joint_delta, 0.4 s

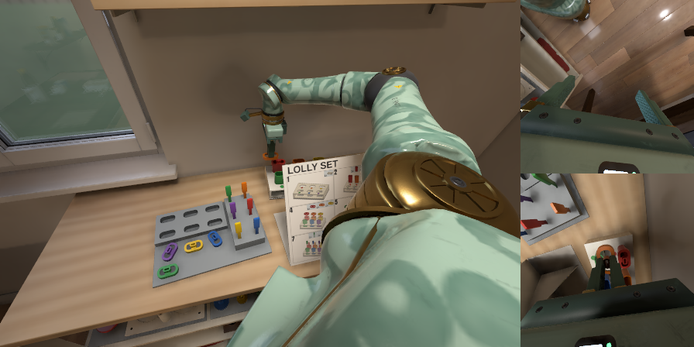R joints 102 81 -111 83 -114 91 -69, 414 -563 978, 0 1 -100, 69 -72 -1, 11. L joints 10 71 -38 105 83 -78 51, 323 430 799, 0 0 -100, 0 100 0, 110. Torso joints 374. Base. Head -54 43. Camera 102 -67 1416, 43 -60 -68, -81 -58 0

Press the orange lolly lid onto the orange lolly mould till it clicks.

R447537500378557442373489 B500500500 E500500
